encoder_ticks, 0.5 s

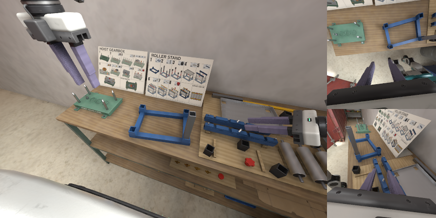R joints 88 75 -99 98 -45 45 -63, 515 -257 154, 35 71 -61, 89 -46 -3, 42. L joints 126 65 -94 104 -67 114 -136, 380 340 339, 0 0 -100, 0 -100 0, 50. Torso joints 394. Base. Head 15 45. Camera 148 22 525, 68 19 -71, 27 -96 0
3047,2906,917,3162,1535,2564,1334,42,3486,2786,984,3229,1290,3348,496,50,394,0,0,2048,2224,2563

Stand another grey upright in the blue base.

3024,2949,906,3025,1504,2508,1405,42,3486,2786,984,3230,1290,3348,496,50,395,0,0,2048,2223,2563
